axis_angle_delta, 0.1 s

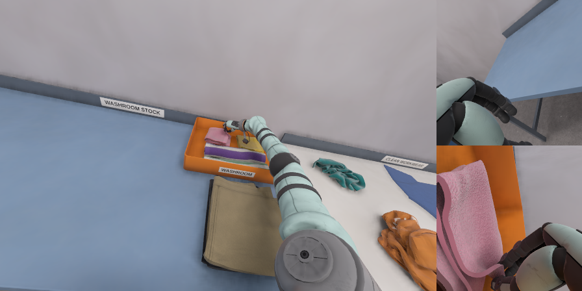R 651 -682 853, 51 -34 -79, 81 51 30, 4, tips 12 28 105, 18 44 106, 4 46 106. L 500 401 1013, 18 0 -98, -98 1 -18, 36, tips 13 -15 105, 17 -63 105, 3 -63 105. Base. Head -46 23. Camera 214 -67 1246, 50 -66 -56, -68 -70 21

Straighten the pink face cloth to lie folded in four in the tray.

right position: -0.1 -0.1 -0.3; rotation: 0.73 -0.65 -0.19 0.7; gripper: 0.0; thumb: 0.1 0.3 -0.1; index: 0.0 -0.3 -0.1; middle: 0.0 -0.2 -0.1
left position: 0.0 0.0 0.0; rotation: -0.97 -0.26 0.02 0.1; gripper: 3.6; thumb: 0.0 0.0 0.1; index: 0.0 0.0 0.0; middle: 0.0 0.0 0.0
base: 0.0 0.0 0.0
